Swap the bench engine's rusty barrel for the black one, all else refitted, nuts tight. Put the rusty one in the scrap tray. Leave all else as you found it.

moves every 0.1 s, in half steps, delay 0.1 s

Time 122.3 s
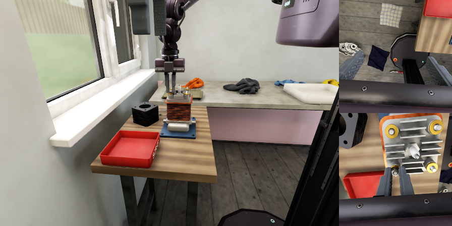C523 R500549421500600500600500509012e543444471 L494497323500600500514500599110e542416266

R502500500500386500500
R502500500500386500500e497490492
R502500500500386500500
R502500500500386500500e498502498
R502500500500386500500
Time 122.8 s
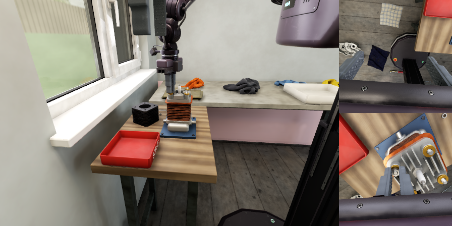C523 R500549421500600500538500592012e543441469 L494497323500600500514500599110e542416267

R502500500500386500500e498504500
R502500500500386500500
R502500500500386500500e498506500
R502500500500386500500
R502500500500386500500e498506500
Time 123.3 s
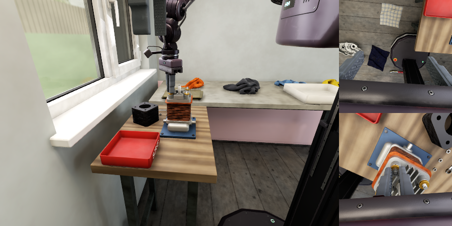C523 R500549421500600500436500577012e542440469 L494497323500600500514500599110e542416267

R502500500500386500500
R502500500500386500500e498504500
R502500500500394500500
R504500499500434500500
R504500499500476500500
